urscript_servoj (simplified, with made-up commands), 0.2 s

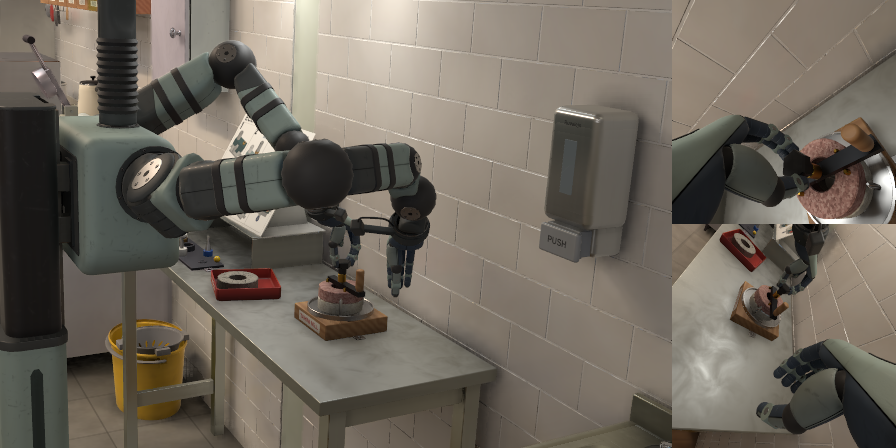R joints 136 68 45 113 45 -24 -98, 450 -259 922, -1 1 -100, 50 87 0, 30, tips 12 18 104, 18 60 106, 3 61 105, -10 61 102. L joints 128 -9 50 101 62 1 34, 501 14 883, -1 0 -100, -94 -34 1, 22, tips 12 -22 105, 22 -55 106, 10 -57 105, -8 -34 50. Torso joints 662. Base. Camera -336 -1463 1394, 47 85 -25, 88 -47 5
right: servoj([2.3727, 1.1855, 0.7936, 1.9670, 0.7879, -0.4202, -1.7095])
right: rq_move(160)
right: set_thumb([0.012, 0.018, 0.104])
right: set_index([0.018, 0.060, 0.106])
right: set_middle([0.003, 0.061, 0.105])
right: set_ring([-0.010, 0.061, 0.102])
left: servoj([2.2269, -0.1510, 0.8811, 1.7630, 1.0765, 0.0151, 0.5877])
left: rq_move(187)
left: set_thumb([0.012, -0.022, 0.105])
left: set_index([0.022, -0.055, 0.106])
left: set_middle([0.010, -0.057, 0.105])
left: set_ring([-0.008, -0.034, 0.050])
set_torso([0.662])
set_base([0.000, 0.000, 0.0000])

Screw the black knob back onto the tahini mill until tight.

right: servoj([2.3725, 1.1865, 0.7931, 1.9672, 0.7879, -0.4198, -1.7103])
right: set_index([0.018, 0.061, 0.106])
right: set_ring([-0.010, 0.062, 0.102])
left: servoj([2.2404, -0.0849, 0.8709, 1.8313, 0.9852, 0.0980, 0.4512])
left: rq_move(234)
left: set_thumb([0.018, -0.062, 0.082])
left: set_index([0.017, -0.032, 0.097])
left: set_middle([0.004, -0.036, 0.095])
left: set_ring([-0.008, -0.034, 0.049])
set_base([0.000, 0.000, -0.0001])
